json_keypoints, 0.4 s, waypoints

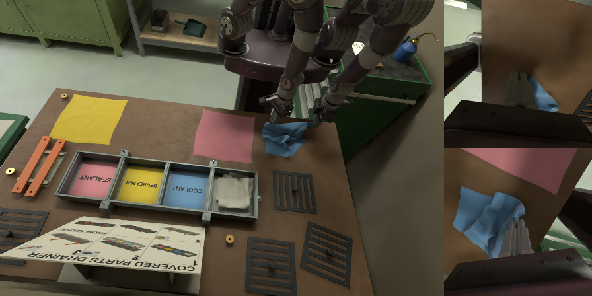R 250 28 69, 0 0 -100, -87 -49 0, 3. L 246 210 69, 0 0 -100, 100 0 0, 3. Base. Camera 890 -208 812, -53 2 -85, -9 99 8
{"right": {"points": [249.3, 27.8, 189.1, 259.6, 33.7, 69.1, 239.9, 22.7, 69.0]}, "left": {"points": [245.5, 209.6, 189.3, 257.6, 209.7, 69.4, 234.6, 209.7, 69.3]}, "base": [0.0, 0.0, 0.000]}

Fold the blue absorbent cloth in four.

{"right": {"points": [230.3, 27.7, 160.3, 239.7, 33.5, 40.4, 221.4, 23.2, 40.3]}, "left": {"points": [226.5, 209.4, 161.0, 238.8, 209.6, 41.0, 215.5, 209.5, 40.9]}, "base": [0.0, 0.1, 0.000]}
